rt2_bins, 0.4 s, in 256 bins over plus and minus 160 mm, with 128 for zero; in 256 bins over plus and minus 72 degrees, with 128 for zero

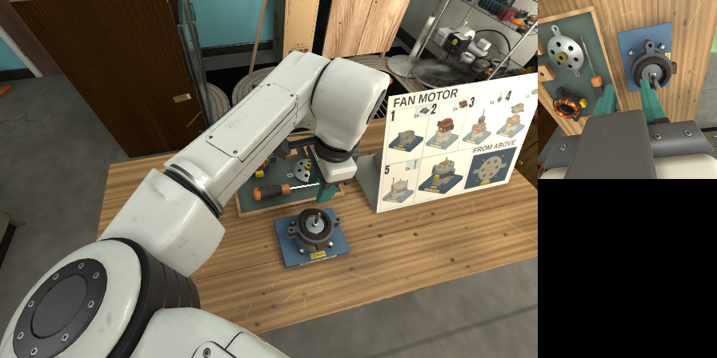R 746 24 162, 1 0 -100, -100 -3 -1, 38. Base. Head -12 56. Camera 512 181 576, 55 -11 -83, -20 -98 0

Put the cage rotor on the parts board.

0 96 136 131 128 128 127 152 128 128 128 128 128
